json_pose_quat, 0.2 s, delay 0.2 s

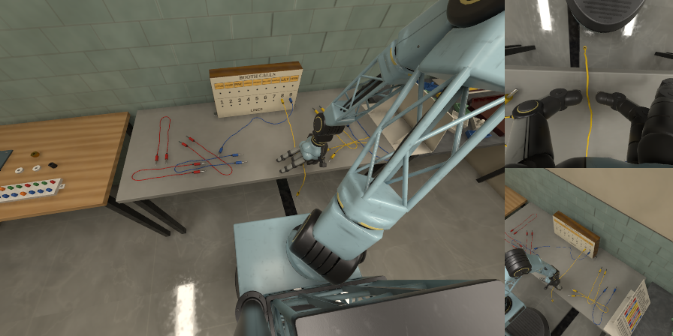R 452 -129 39, 4 6 -100, -3 100 6, 21, tips 0 -23 158, 30 123 159, 0 21 160, -30 125 157. Base. Camera 8 193 781, 52 -8 -85, -14 -99 0
{"arm": {"position": [0.452, -0.129, 0.039], "rotation": [0.022, -0.013, 0.999, 0.030], "gripper": 0.021, "thumb": [0.000, -0.023, 0.158], "index": [0.030, 0.123, 0.159], "middle": [0.000, 0.021, 0.160], "ring": [-0.030, 0.125, 0.157]}, "base": [0.000, 0.000, 0.000]}

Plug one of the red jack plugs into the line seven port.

{"arm": {"position": [0.440, -0.130, 0.025], "rotation": [0.026, -0.013, 0.999, 0.029], "gripper": 0.020, "index": [0.030, 0.125, 0.157], "ring": [-0.030, 0.124, 0.157]}}
